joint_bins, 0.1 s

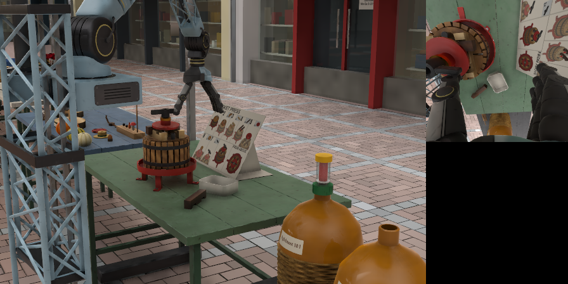R joints -29 49 0 93 0 39 43, 688 354 303, -1 -1 -100, 97 -24 -1, 152, tips 0 -92 176, 30 91 178, 0 91 178, -30 91 178. Torso joints 700. Camera -623 -1579 707, 57 79 -23, 81 -58 -1

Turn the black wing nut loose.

128 128 128 127 128 128 128 254 128 128 128 128 128 128 128 128 128 128 128 128 128
